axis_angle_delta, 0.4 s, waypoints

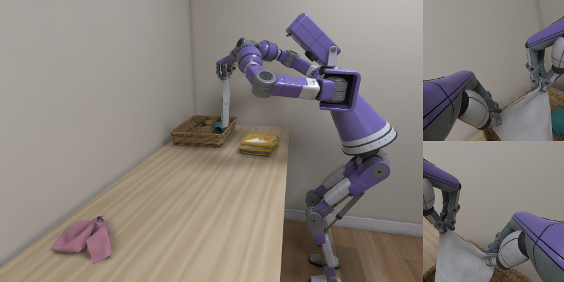R 629 -97 1195, 18 30 -94, 94 23 25, 0, tips 14 39 125, 23 50 125, 4 51 126, -13 46 122. L 624 13 1195, 20 -28 -94, -96 16 -25, 0, tips 15 -38 125, 22 -50 126, 4 -48 126, -13 -47 122. Base. Camera 194 1537 1333, 30 -90 -30, -95 -31 -3

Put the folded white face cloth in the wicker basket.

right position: 9.7 0.4 -11.5; rotation: -0.23 -0.95 -0.22 5.6; thumb: 0.3 2.6 -1.1; index: -0.3 -1.4 -0.7; middle: 0.1 -0.8 -0.4
left position: 9.6 0.4 -11.5; rotation: 0.26 -0.94 0.23 5.7; thumb: 0.3 -2.5 -1.0; index: -0.2 1.5 -0.6; middle: 0.0 0.7 -0.4; ring: 0.0 -0.1 0.0
base: 0.0 0.0 0.0
